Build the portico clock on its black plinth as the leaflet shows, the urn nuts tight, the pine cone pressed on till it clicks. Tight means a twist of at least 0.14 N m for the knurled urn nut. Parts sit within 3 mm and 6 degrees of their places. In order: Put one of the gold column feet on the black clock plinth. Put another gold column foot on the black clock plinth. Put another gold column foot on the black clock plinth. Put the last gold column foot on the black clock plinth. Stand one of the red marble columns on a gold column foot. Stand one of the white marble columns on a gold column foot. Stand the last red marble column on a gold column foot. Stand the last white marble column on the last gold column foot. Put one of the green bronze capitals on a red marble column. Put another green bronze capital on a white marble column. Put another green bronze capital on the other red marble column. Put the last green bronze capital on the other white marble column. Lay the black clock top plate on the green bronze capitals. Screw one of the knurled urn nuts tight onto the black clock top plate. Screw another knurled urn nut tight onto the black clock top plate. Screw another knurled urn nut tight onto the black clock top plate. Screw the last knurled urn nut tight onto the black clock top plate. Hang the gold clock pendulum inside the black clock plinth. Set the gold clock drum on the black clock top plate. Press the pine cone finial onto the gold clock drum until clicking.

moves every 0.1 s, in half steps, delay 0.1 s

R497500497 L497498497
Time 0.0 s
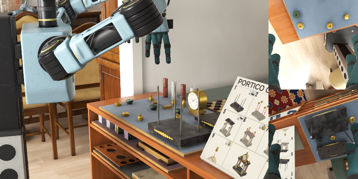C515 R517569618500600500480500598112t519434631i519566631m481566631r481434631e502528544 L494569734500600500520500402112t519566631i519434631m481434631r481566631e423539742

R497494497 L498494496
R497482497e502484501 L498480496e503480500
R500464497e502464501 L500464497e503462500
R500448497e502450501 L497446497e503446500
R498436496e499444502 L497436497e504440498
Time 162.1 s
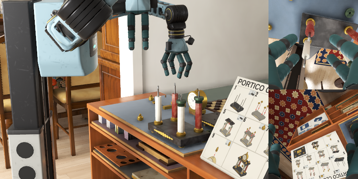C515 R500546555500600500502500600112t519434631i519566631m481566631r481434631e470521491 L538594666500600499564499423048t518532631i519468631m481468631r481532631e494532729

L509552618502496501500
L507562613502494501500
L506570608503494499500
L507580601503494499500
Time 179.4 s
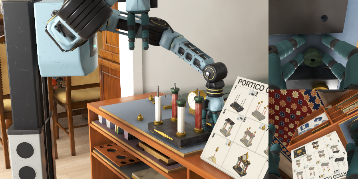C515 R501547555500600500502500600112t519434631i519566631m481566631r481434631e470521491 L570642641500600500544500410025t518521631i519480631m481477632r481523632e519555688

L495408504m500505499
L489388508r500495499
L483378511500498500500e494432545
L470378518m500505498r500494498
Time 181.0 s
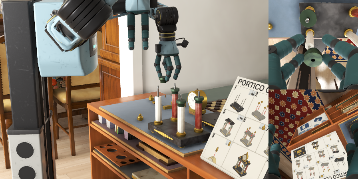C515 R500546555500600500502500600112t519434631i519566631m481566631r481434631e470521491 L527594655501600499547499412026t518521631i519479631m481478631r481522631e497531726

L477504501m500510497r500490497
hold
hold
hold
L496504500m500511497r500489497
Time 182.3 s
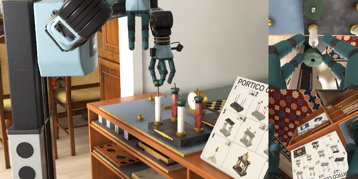C515 R500546555500600500502500600112t519434631i519566631m481566631r481434631e470521491 L524598655500600500547500412026t518521631i519479631m481478631r481522631e497532726

hold
Lm500513496
Lr500486496
Lm500514496
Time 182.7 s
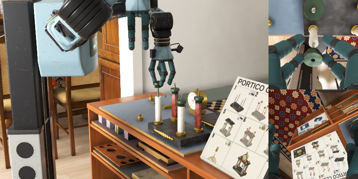C515 R501546555500600500502500600112t519434631i519566631m481566631r481434631e470521491 L524599655500600500547500412026t518521631i519479631m481478631r481522631e497532726

L497500501
L497508501
L497516501
L497524501m500514495r500485495
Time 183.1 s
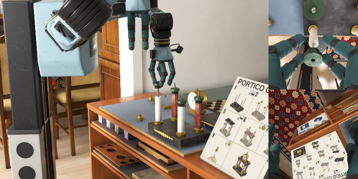C515 R500546555500600500502500600112t519434631i519566631m481566631r481434631e470521491 L524600655500600500547500412026t518521631i519479631m481478631r481522632e497533726

L497528501
L497530501m500515495
L497528501r500484495
L497524501
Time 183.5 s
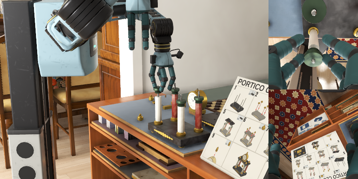C515 R501546555500600500502500600112t519434631i519566631m481566631r481434631e470521491 L524605655499600500547500412026t518521631i519479631m481479631r481522632e498535726

L497518501
L497510501r500484494
Lm500515495r500483494
hold
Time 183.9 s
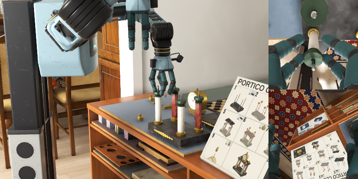C515 R501546555500600500502500600112t519434631i519566631m481566631r481434631e470521491 L524608655500600500547500412026t518521631i519479631m481479631r481522631e498536726

hold
Lt500512500i500488500m500502497r500496496
Lt500524500i500476500m500487499r500511499
Lt500534500i500466500m500470500r500528500
Lt500535500i500463500m500455500r500543500
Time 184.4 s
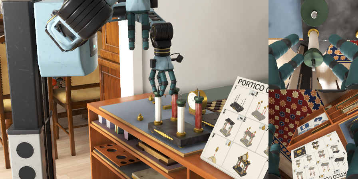C515 R500546555500600500502500600112t519434631i519566631m481566631r481434631e470521491 L524608655499600500547500412066t518542632i519460632m481469631r481530631e498536726

Lm500465500r500536500
Li500485499
hold
hold
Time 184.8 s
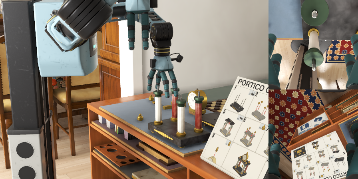C515 R501546555500600500502500600112t519434631i519566631m481566631r481434631e470521491 L524608656499600500547500412112t518566631i519434631m481435631r481566631e498536726

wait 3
L498498499
hold
hold
L497484501
L497456501
L506434501501494498500
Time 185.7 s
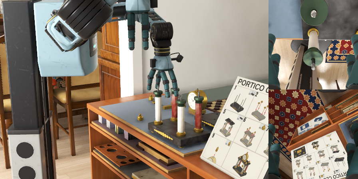C515 R501546555500600500502500600112t519434631i519566631m481566631r481434631e470521491 L524606655499600500547500412112t518566631i519434631m481434631r481567631e498535726

L520428504500484500500e498470499
L545436509500470500500e505468491
L577452512500458500500e515478485
L601474516500446500500e528492474
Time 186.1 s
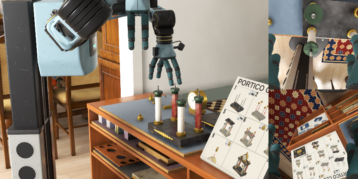C515 R500547555500600500502500600112t519434631i519566631m481566631r481434631e470521491 L529594656500600499558500418112t518566631i519434631m481434631r481567631e498530725

L611496517500436500500e531496471
L612520520500430500500
L609538518501426498500
L604552518501422498500
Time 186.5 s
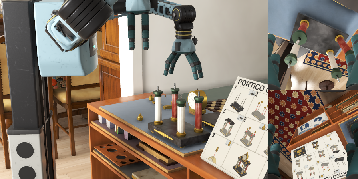C515 R501547555500600500502500600112t519434631i519566631m481566631r481434631e470521491 L549594659499600499584501446112t518566631i519434631m481434631r481567631e504531719

L598564516502422496500
L591576517502422496500
L585586516502422496500
L577592514502426496500
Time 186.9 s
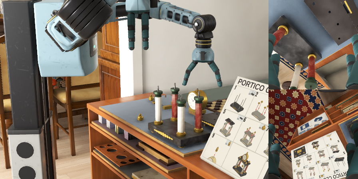C515 R501546555500600500502500600112t519434631i519566631m481566631r481434631e470521491 L566606662498600500600502491112t518566631i519434631m481434631r481567631e511536710

L569596512500430496500
L558594511500440496500
L545590509500450496500
L532580508502462496500
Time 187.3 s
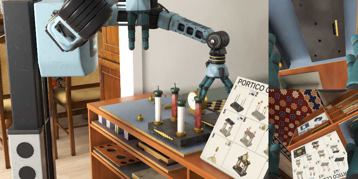C515 R501546555500600500502500600112t519434631i519566631m481566631r481434631e470521491 L579622664499600499595501532112t518566631i519434631m481434631r481567631e516545700

L518568505502472496500
L508550502502482496500
L502528501
hold
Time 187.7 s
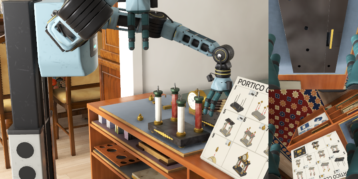C515 R501546555500600500502500600112t519434631i519566631m481566631r481434631e470521491 L582633664500600500588500547112t518566631i519434631m481434631r481567631e518551695

hold
hold
hold
L497500501t500501499i500498499m500498500r500501500
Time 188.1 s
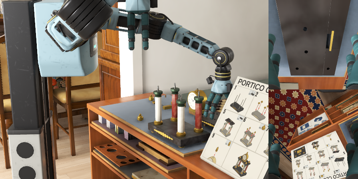C515 R500546555500600500502500600112t519434631i519566631m481566631r481434631e470521491 L583634665500600500588500548112t518566631i519434631m481434631r481567631e518551695

Lt500509495i500491495m500491496r500509496
Lt500519489i500481489m500481489r500519489
Lt500524484i500476484m500476484r500524484
Lt500520486i500479485m500479485r500521485
hold
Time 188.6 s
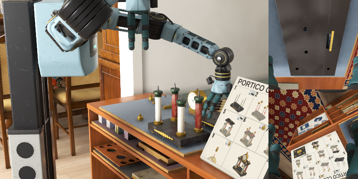C515 R500546555500600500502500600112t519434631i519566631m481566631r481434631e470521491 L583634665500600500588500548112t518587619i519415620m481415620r481585620e518551695

hold
hold
hold
L496514503t500487508i500513508m500513508r500487508
L496530503
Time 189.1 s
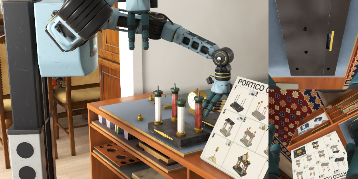C515 R501546555500600500502500600112t519434631i519566631m481566631r481434631e470521491 L583634665500600500588500548112t518594613i519408614m481406613r481594613e518551695

L497538501i500513508m500513508r500488507
L497534501t500490506i500510506m500511507r500489507
L496528500t500492504i500512506m500512506r500488506
L497522501t500496503i500504503m500504503r500496503
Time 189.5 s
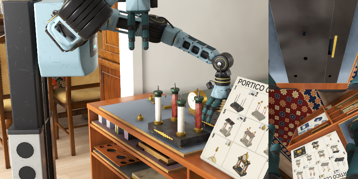C515 R501546555500600500502500600112t519434631i519566631m481566631r481434631e470521491 L582641665500600500588500548112t518579623i519422624m481422623r481579623e518555692

Lt500494503i500510505m500511505r500489505
Lt500483506i500527508m500528508r500472508
L497500501t500497502i500506503m500506503r500494503
Lt500504499i500492497m500492497r500508497
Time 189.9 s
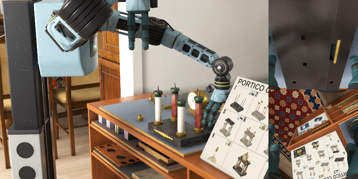C515 R500546555500600500502500600112t519434631i519566631m481566631r481434631e470521491 L582643665500600500588500548112t518567629i519437630m481437630r481564630e518556691

Lt500510496i500486494m500486494r500512495
Lt500505498m500489495
Lt500495503i500504502m500503502r500497502
Lt500489505i500511505m500510505r500489505
